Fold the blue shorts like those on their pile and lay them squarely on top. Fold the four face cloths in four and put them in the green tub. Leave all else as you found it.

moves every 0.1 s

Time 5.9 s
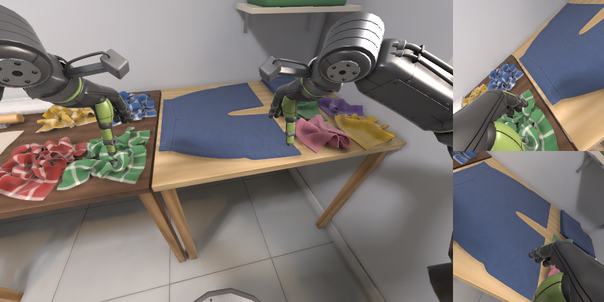C543 R531563342501600499486501599096t515488623i521606624m504606625r487607622l472604602e604543301 L435558329500600501516501401096t515512623i521394624m504394625r487393622l472396602e378539268 E493543

R500499499 L500499499
E495490
E484465
E468431
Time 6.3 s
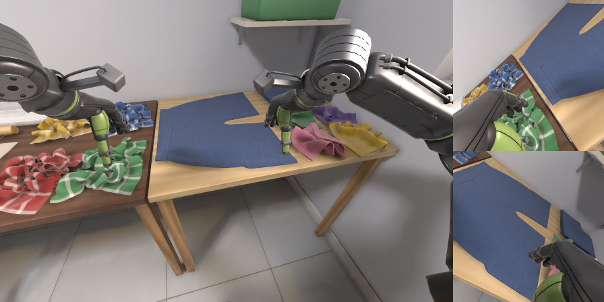C538 R527564342501600499482501598096t515488623i521606624m504606625r487607622l472604602e601545303 L432560325500600501519501402096t515512623i521394624m504394625r487393622l472396602e377541263 E490539

E455402
E448387
E450392
E461415
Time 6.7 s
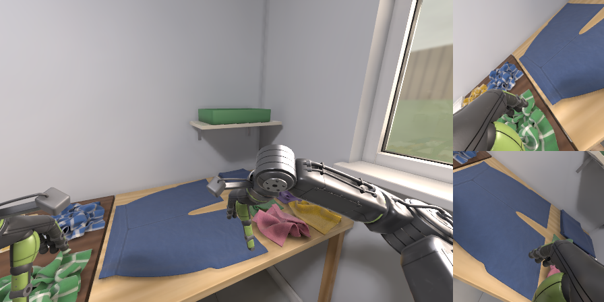C512 R502576342501600499462501592096t515488623i521606624m504606625r487607622l472604602e583556320 L413571306500600501539500408096t515512623i521394624m504394625r487393622l472396602e372552234 E478512

hold
hold
hold
hold
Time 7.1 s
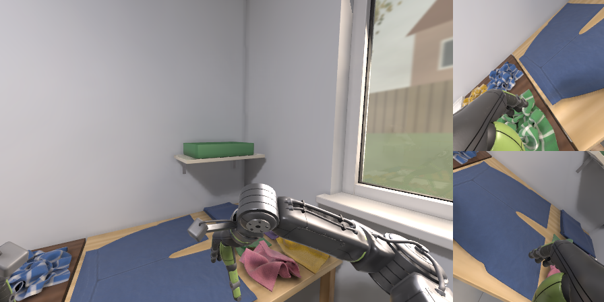C505 R496579342501600499457501590096t515488623i521606624m504606625r487607622l472604602e578559325 L408574302500600501544500410096t515512623i521394624m504394625r487393622l472396602e372555227 E475505

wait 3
E503500
E520506
E548515
E582525
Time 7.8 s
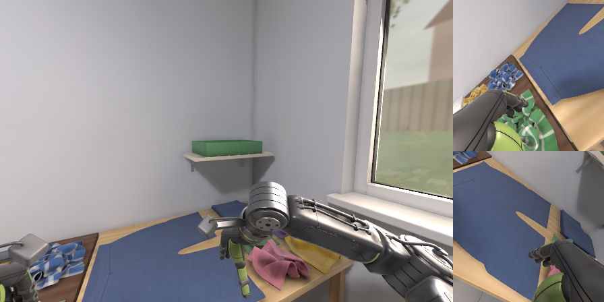C506 R505578342501600499464501593096t515488623i521606624m504606625r487607622l472604602e585559319 L414573308500600501537500407096t515512623i521394624m504394625r487393622l472396602e372555236 E479506

E612534
E633541
E643544
E641543
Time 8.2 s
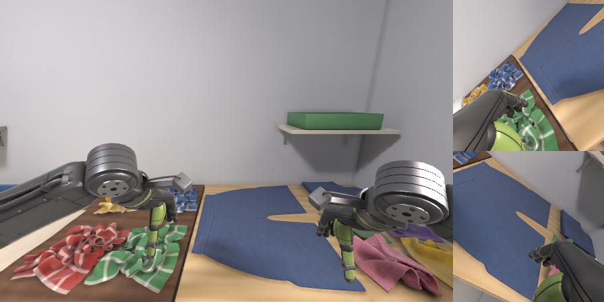C515 R563574323500600499516501599096t515488623i521606624m504606625r487607622l472604602e621554262 L468569339500600500485500401096t515512623i521394624m504394625r487393622l472396602e396551298 E510516

E626539
E601531
E566520
hold
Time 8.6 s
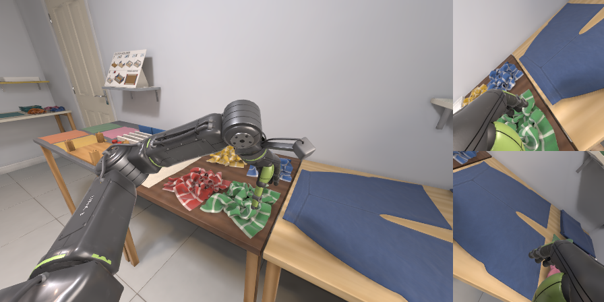C524 R601570283500600499559501580096t515488623i521606624m504606625r487607622l472604602e624551202 L524566341500600500441500419096t515512623i521394624m504394625r487393622l472396602e441547338 E537524

hold
hold
hold
hold
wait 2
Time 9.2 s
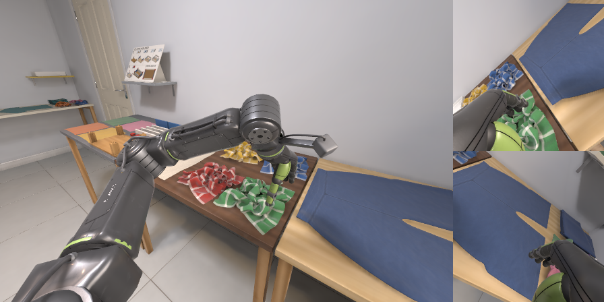C524 R604570278500600499563501577096t515488623i521606624m504606625r487607622l472604602e623550197 L530565340500600500438500422096t515512623i521394624m504394625r487393622l472396602e447547341 E540525

E491502
E468506
E435512
E402518
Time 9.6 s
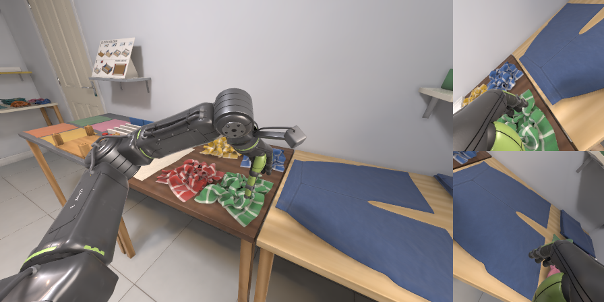C526 R594569295500600499549501587096t515488623i521606624m504606625r487607622l472604602e626550218 L510564343500600500451500413096t515512623i521394624m504394625r487393622l472396602e428546331 E530527

E377523
E365525
E368524
E386520
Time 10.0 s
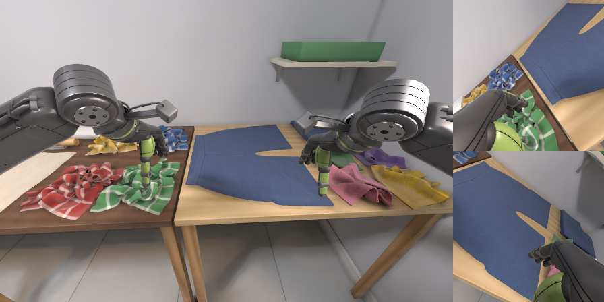C532 R542567336501600499495501600096t515488623i521606624m504606625r487607622l472604602e610547288 L445562332500600500506500400096t515512623i521394624m504394625r487393622l472396602e383543277 E498533

E416515
hold
hold
hold
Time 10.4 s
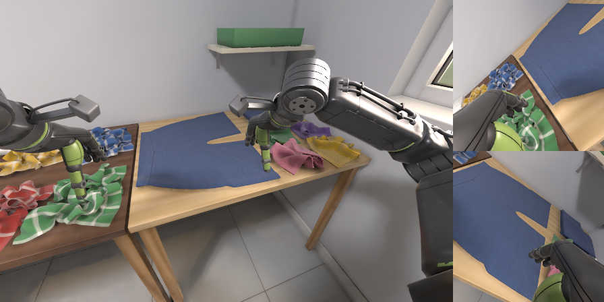C534 R516566343501600499473501596096t515488623i521606624m504606625r487607622l472604602e594546312 L423561318500600501528500404096t515512623i521394624m504394625r487393622l472396602e374542251 E485535

hold
hold
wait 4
R500500499e502497499 L500500499e499497499
Re503495499 Le498495498
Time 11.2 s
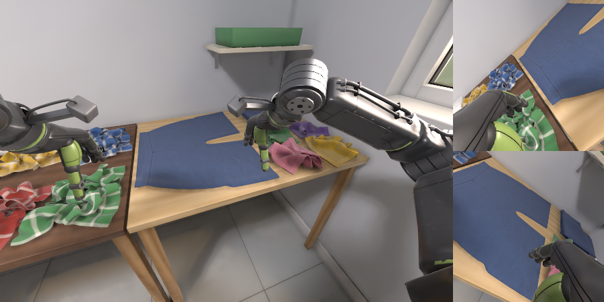C535 R516567343501600499473501596096t515488623i521606624m504606625r487607622l472604602e594546312 L423562318500600500528500404096t515512623i521394624m504394625r487393622l472396602e374543250 E485535

Re503493499 Le498493498
Re503492498 Le498492498
Re504491498 Le497491497
Re504490498 Le497490496
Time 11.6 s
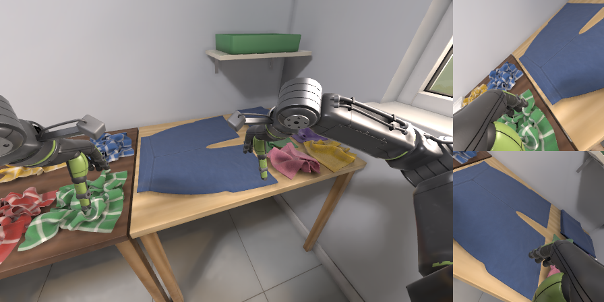C535 R516574343501600499473501596096t515488623i521606624m504606625r487607622l472604602e595550311 L423569318500600500528500404096t515512623i521394624m504394625r487393622l472396602e373546249 E485535

Re504489498 Le497489496
Re504489498 Le498490497
Re503489498 Le498490497
Re503491498 Le498490497
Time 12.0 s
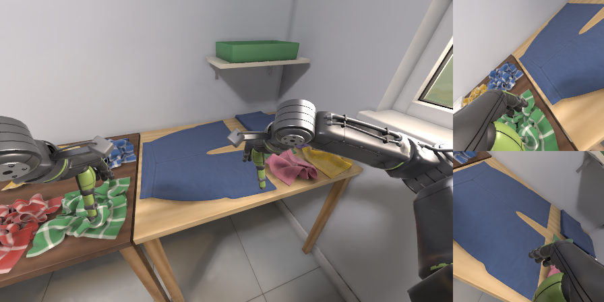C535 R516582343501600499473501596096t515488623i521606624m504606625r487607622l472604602e597553310 L423577318500600500528501404096t515512623i521394624m504394625r487393622l472396602e372550248 E485535

Re503490498 Le498489497
Re502490498 Le499491498
R500498500e502492499 L501499498e498493498
Re501495499 Le499494498
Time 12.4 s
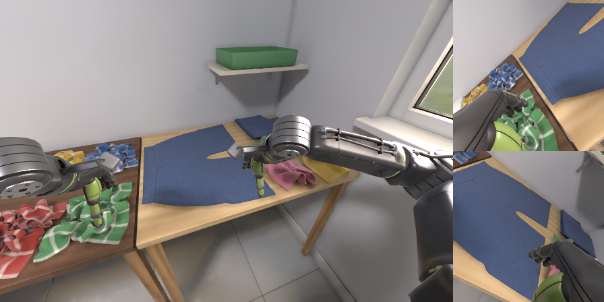C535 R516589343501600499473501596096t515488623i521606624m504606625r487607622l472604602e598556310 L423584318500600500528500404096t515512623i521394624m504394625r487393622l472396602e372553247 E485535

hold
L500499499
hold
hold
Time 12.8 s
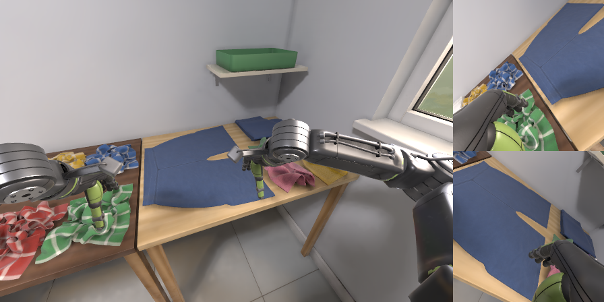C535 R516590343501600499473501596096t515488623i521606624m504606625r487607622l472604602e598557309 L423585318500600500528501404096t515512623i521394624m504394625r487393622l472396602e371553246 E485535

hold
hold
B504498500
B511495501
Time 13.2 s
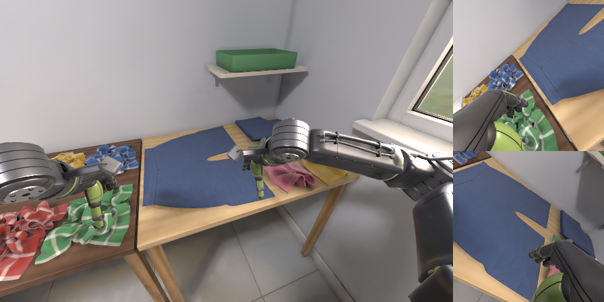C534 R516590344501600500473501596096t515488623i521606624m504606625r487607622l472604602e598557310 L423585318500600501528501404096t515512623i521394624m504394625r487393622l472396602e372553247 E485535

B520490503
B528486504
B536482505
B543479505
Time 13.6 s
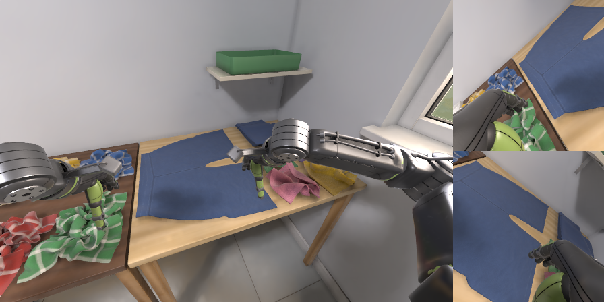C534 R516590343501600500473501596096t515488623i521606624m504606625r487607622l472604602e597557307 L423585318500600501528501404096t515512623i521394624m504394625r487393622l472396602e371553245 E485535

B549476506
B553474507
B556473508
B560472508
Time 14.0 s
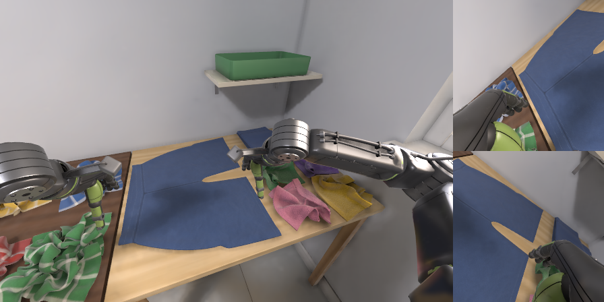C534 R516590343501600499473501596096t515488623i521606624m504606625r487607622l472604602e597557306 L423585318500600501528501404096t515512623i521394624m504394625r487393622l472396602e371553244 E485535

B560471508
R500499499 B561470508
B560471507
B557472507
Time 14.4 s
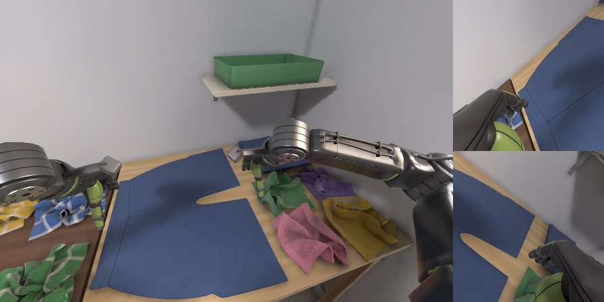C535 R516590343501600499473501596096t515488623i521606624m504606625r487607622l472604602e597557305 L423585318500600500528500404096t515512623i521394624m504394625r487393622l472396602e371553243 E485535

B553474507
B548477506
B542480505
B535483505
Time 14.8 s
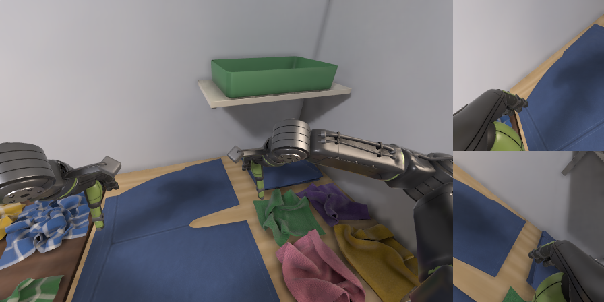C535 R516590342501600499473501596096t515488623i521606624m504606625r487607622l472604602e598557306 L423585317500600500528500404096t515512623i521394624m504394625r487393622l472396602e371553244 E485535

B527486504
B520490502
B511494501
hold
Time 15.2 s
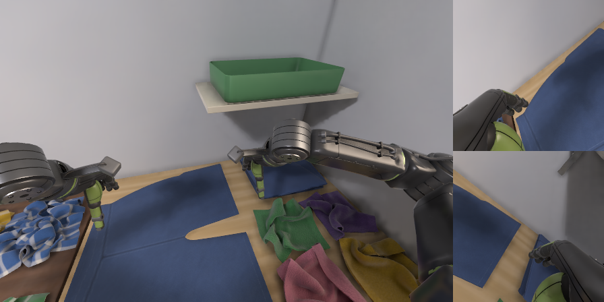C535 R516590342501600499473501596096t515488623i521606624m504606625r487607622l472604602e598557308 L423585317500600500528500404096t515512623i521394624m504394625r487393622l472396602e371553245 E485535

hold
hold
hold
hold
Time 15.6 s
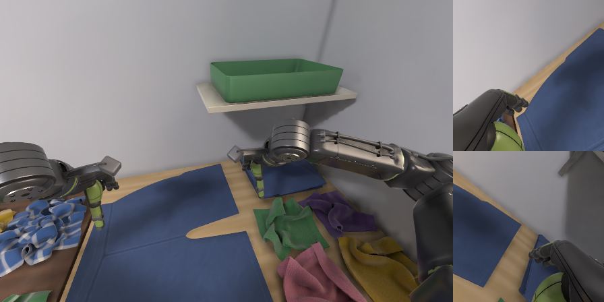C534 R516590343501600499473501596096t515488623i521606624m504606625r487607622l472604602e598557310 L423585318500600501528501404096t515512623i521394624m504394625r487393622l472396602e372553247 E485535

hold
hold
hold
hold
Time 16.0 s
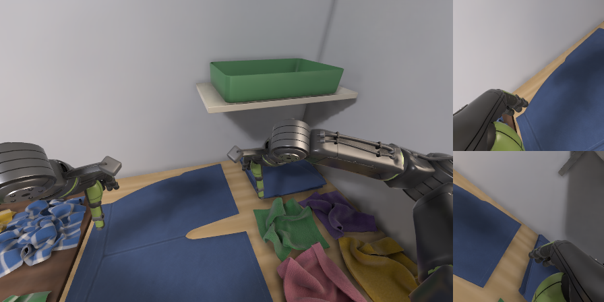C535 R516590343501600499473501596096t515488623i521606624m504606625r487607622l472604602e598557310 L423585318500600501528501404096t515512623i521394624m504394625r487393622l472396602e371553246 E485535

hold
R496505503t500509501i500491501m500491500r500491500l500493504 L496503502t500491501i500509501m500509500r500510500l500507504
R492511508t500512501i500488501m500488500r500488500l500491505 L492508506t500489501i500512501m500512500r500512500l500509505
R488517514t500512501i500486501m500488500r500488500l501491504 L487513509t500487501i500514501m500512500r500512500l500509504
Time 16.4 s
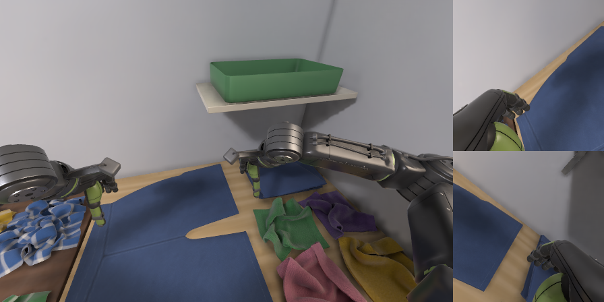C535 R513594346501600499473501596084t515498624i521595626m504597625r488597622l472597606e596558311 L420588320500600500528501404084t515503624i521405625m504403625r488403622l472403606e371554246 E485535

R485520518t500512500i500489500m500488500r500488500l501490504 L484515511t500488500i500511500m500512500r500512500l501510504
R483522519t500513500i500489500m500488500r500488500l500492503 L483517513t500488500i500512500m500512500r500512500l501508503
R484521520501500501500t500512500i500489500m500488500r500488500l500490502 L483517513500501500500t500488500i500511500m500512500r500512500l500510502
R484520521t500504500i500499500m500499500r500494500l500494500 L484516512t500495500i500501500m500501500r500505500l500506501
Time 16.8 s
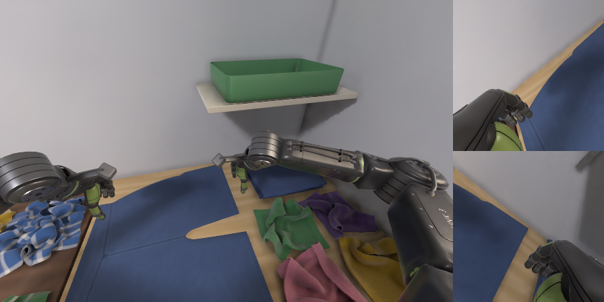C535 R506603354500600499473501596056t515511624i521582626m504583625r488583622l473585610e589563314 L413596325500600500527500404056t515489624i521419626m504417625r488417622l473415610e371558244 E485535

R485518522t501513499i500494499m500497499r500496500l500494500 L484516511t500486499i500505500m500503500r500504500l500506500
R485517523501500500500t500501500i500498500m500499500r500498500 L484516512t500499500i500502500
R485515524t500512499i500491500m500494500e482505508 L485516512t501489499i500509499m500506499r500502500
R485514524t499497500i500500501m500497500 L486515512t500504500i500501500m500503500
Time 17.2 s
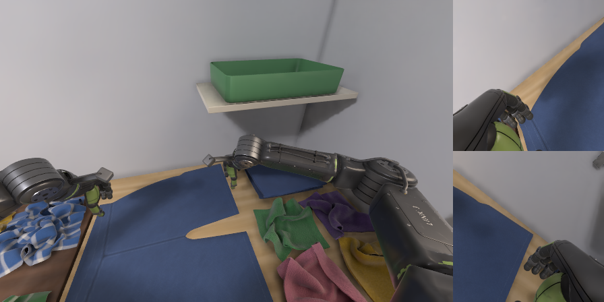C535 R499611365500600499472501596045t515519624i521577626m504580625r488580622l472582610e581567318 L406603330500600500527500404044t516481624i521423625m504420625r488420622l473418610e371561243 E485535

R487511525i500501500m500498500 L486515511t500503500i500499500
R487510525 L486514511
R487509526 L487515511
R487509527 L487515511
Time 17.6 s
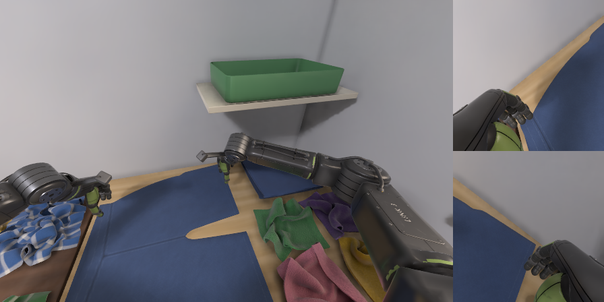C535 R493616376500600499472501596050t515515624i521579626m504579625r488580622l472582610e572569321 L399610336500600500527500404050t515486624i521421625m504420625r488420622l473418610e371563244 E485535

R487508528 L488514511
R487507529 L488514510
R488506530e472499505 L488514510e503502506
R488504530e470497504 L488513510
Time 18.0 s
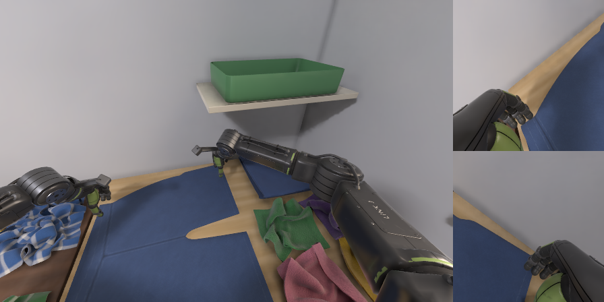C535 R487620389501600499472501596050t515515624i521579626m504579625r488580622l472582610e560570323 L393617340500600499527500404050t515486624i521421625m504420625r488420622l473418610e372565245 E485535

R488503530 L489512510
R491502525 L492510507
R494500518 L494507505
R498498509
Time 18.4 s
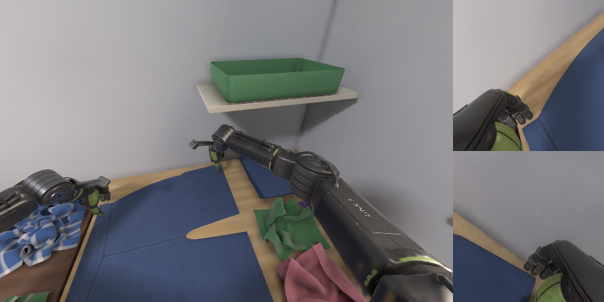C535 R483622399500600499472501596050t515515624i521579626m504579625r488580622l472582610e547569323 L390622343500600500527500404050t515486624i521421625m504420625r488420622l473418610e374567247 E485535

L501499500
hold
hold
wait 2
R501498499 L501498499
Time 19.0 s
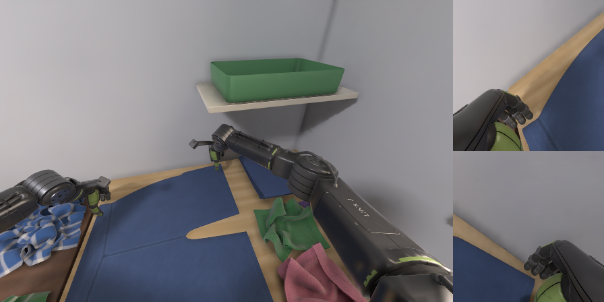C535 R483621399500600500472500596050t515515624i521579626m504579625r488580622l472582610e547569324 L390621343500600500527500404050t515486624i521421625m504420625r488420622l473418610e373567247 E485535

L502497499
hold
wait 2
R501500498 L501500499
R501503498 L501503499
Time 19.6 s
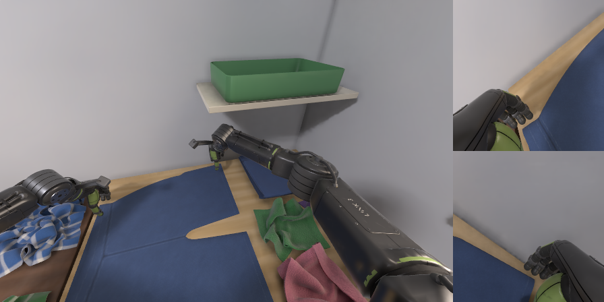C535 R482621399500600500472500596050t515515624i521579626m504579625r488580622l472582610e547569324 L390621343500600500527500404050t515486624i521421625m504420625r488420622l473418610e373567247 E485535

R501506498 L501505498
R501507497 L501507498
R501507497 L501508498
R501507497 L502507498
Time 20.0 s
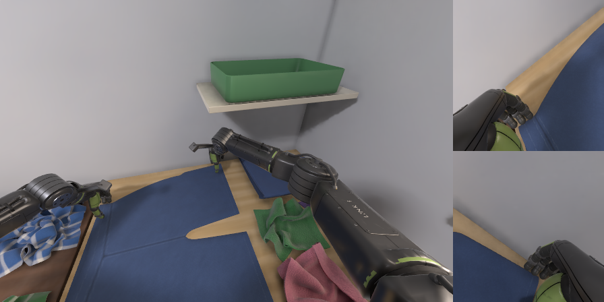C535 R482624398500600500472500596050t515515624i521579626m504579625r488580622l472582610e547571323 L390625343500600500527500404050t515486624i521421625m504420625r488420622l473418610e374568247 E485535

R501506497 L502505499
R501504498 L501503499
L501501499
R501500499 L501500499
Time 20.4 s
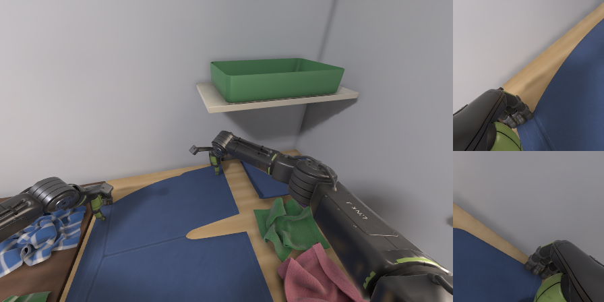C535 R482627398500600500473500596050t515515624i521579626m504579625r488580622l472582610e547572323 L390627343500600500527500404050t515486624i521421625m504420625r488420622l473418610e374569247 E485535

hold
hold
R501501499 L501501499
R501502499 L501502499
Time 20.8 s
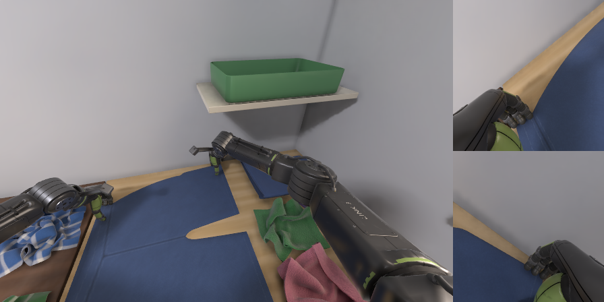C535 R482627398500600500473500596050t515515624i521579626m504579625r488580622l472582610e547572323 L390627343500600500527500404050t515486624i521421625m504421625r488420622l473418610e374569247 E485535

L501502499
R501500499
hold
hold
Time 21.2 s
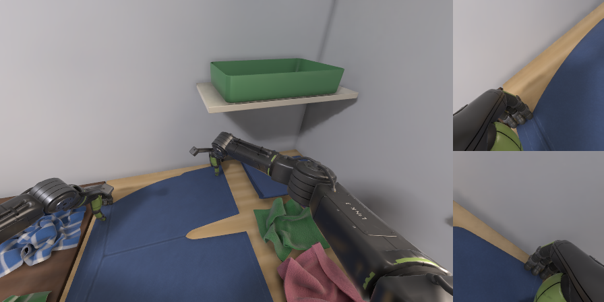C535 R482628398500600500473500596050t515515624i521579626m504579625r488580622l472582610e547572323 L390627343500600500527500404050t515486624i521421625m504421625r488420622l473418610e374569247 E485535

R501501499
R501502499
hold
R500500500
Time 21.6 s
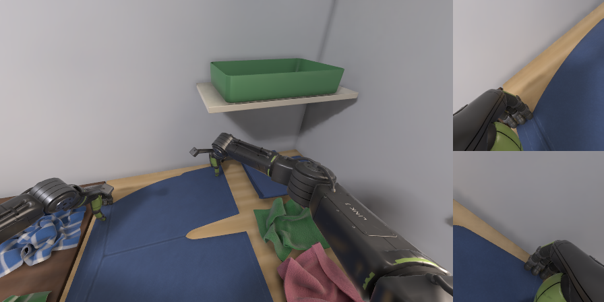C535 R482629398500600500473500596050t515515624i521579626m504579625r488580622l472582610e547573323 L390627343500600500527500404050t515486624i521421625m504421625r488420622l473418610e374569247 E485535

Li500499500
hold
R501500499t501500500
R501501499 Lt499500501
R501502499t501500501
R501503499
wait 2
R501503498t501505500i500495500m500495500r500495500l500497500 L501502498t500495499i500505500m500505500r500505500l500503500
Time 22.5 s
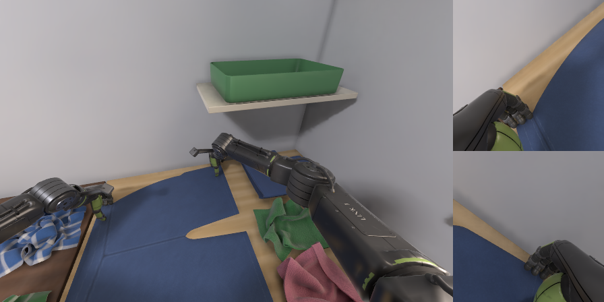C535 R482629398500600500472500596050t514515625i521579625m504579625r488580622l472582610e546573323 L390627343500600500527500404050t515485625i521421625m504421625r488420622l473418610e374570247 E485535

R502503497 L501502497
R502503496i500495500r500495500l500497500 L501502496t500494499i500505500m500505500r500505500
R502503496t501505500i500495500m500495500r500495500l500497500 L501502496i500505500m500505500r500505500l500503500
R502503496t501505500i500495500r500495500l500496500 L501501496t500496500i500505500m500505500r500505500
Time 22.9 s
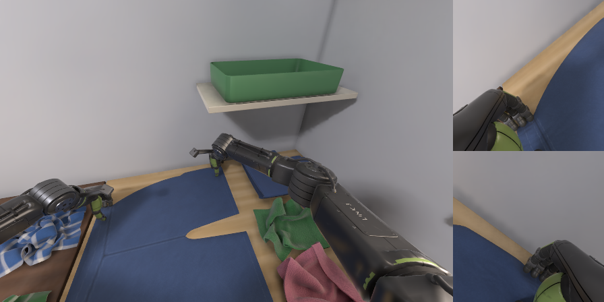C535 R482629397500600500472500596040t514519625i521574626m504574625r488574622l472578610e547573323 L390627342500600500527500404041t515481624i521426626m504426625r488426622l473422610e373570247 E485535

R502502496t501505500i500494500m500495500r500495500 L501501495t500496500i500505500m500505500r500505500l500503500
R502502496t501505500i500494500m500495500r500495500l500496500 L501501495t500496500i500506500m500505500r500505500l500503500
R502502497t501505500i500494500m500495500r500495500l500496500 L501501496t500496500i500506500m500505500r500505500l500503500
R502502496t501505500i500494500m500495500r500495500l500496500 L501501496t500496500i500506500m500505500r500505500l500503500
